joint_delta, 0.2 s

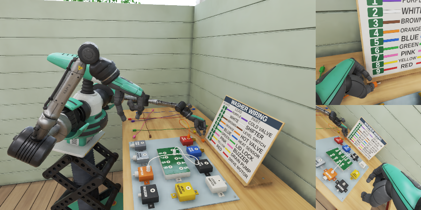R joints 110 73 -46 89 102 -108 -7, 428 -390 379, -1 0 -100, 85 53 -1, 16, tips 15 25 124, 15 68 126, 7 43 74, -10 40 66, -21 39 60. L joints 77 43 -67 80 52 -49 77, 714 176 50, 23 -52 -82, -91 -41 0, 0, tips 15 -35 124, 16 -57 125, 6 -43 74, -10 -41 66, -21 -39 60. Torso joints 205. Base. Camera 593 -904 594, -14 94 -32, 99 15 0

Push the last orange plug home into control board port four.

R500500500500500500500501t500500500i500500500m500500500r500500500l501500500 L507492479490494515511499t500496499i500503499m500500500r499500500l500500500 B500500500
